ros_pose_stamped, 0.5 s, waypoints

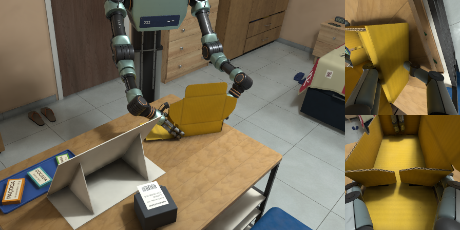R 628 -86 27, 2 79 -61, 100 -1 1, 126, tips 0 -91 135, 12 76 144, -12 73 146. L 628 134 24, 11 -60 -79, 15 80 -58, 4, tips 0 10 141, 12 -12 145, -12 -11 146. Base. Camera 1807 -626 955, -76 34 -56, 36 93 7
right_pose: {position: {x: 0.6276, y: -0.0856, z: 0.0267}, orientation: {x: -0.636, y: -0.632, z: -0.320, w: 0.306}}
right_gripper: {position: 0.1261}
right_thumb: {thumb_x: 0.0000, thumb_y: -0.0915, thumb_z: 0.1355}
right_index: {index_x: 0.0115, index_y: 0.0761, index_z: 0.1439}
right_middle: {middle_x: -0.0115, middle_y: 0.0728, middle_z: 0.1458}
left_pose: {position: {x: 0.6284, y: 0.1345, z: 0.0244}, orientation: {x: 0.053, y: 0.945, z: -0.313, w: 0.076}}
left_gripper: {position: 0.0042}
left_thumb: {thumb_x: 0.0000, thumb_y: 0.0101, thumb_z: 0.1411}
left_index: {index_x: 0.0115, index_y: -0.0116, index_z: 0.1450}
left_middle: {middle_x: -0.0115, middle_y: -0.0108, middle_z: 0.1458}
base: {forward: 0.0000, left: 0.0000, turn_left: 0.000}

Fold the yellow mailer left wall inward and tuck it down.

right_pose: {position: {x: 0.6266, y: -0.0880, z: 0.0226}, orientation: {x: -0.638, y: -0.632, z: -0.318, w: 0.305}}
right_thumb: {thumb_x: 0.0000, thumb_y: -0.0762, thumb_z: 0.1437}
right_index: {index_x: 0.0115, index_y: 0.0642, index_z: 0.1484}
right_middle: {middle_x: -0.0115, middle_y: 0.0637, middle_z: 0.1487}
left_pose: {position: {x: 0.6271, y: 0.1349, z: 0.0032}, orientation: {x: 0.056, y: 0.939, z: -0.331, w: 0.073}}
left_gripper: {position: 0.0000}
left_thumb: {thumb_x: 0.0000, thumb_y: -0.0133, thumb_z: 0.1279}
left_index: {index_x: 0.0115, index_y: 0.0091, index_z: 0.1339}
left_middle: {middle_x: -0.0115, middle_y: 0.0119, middle_z: 0.1328}
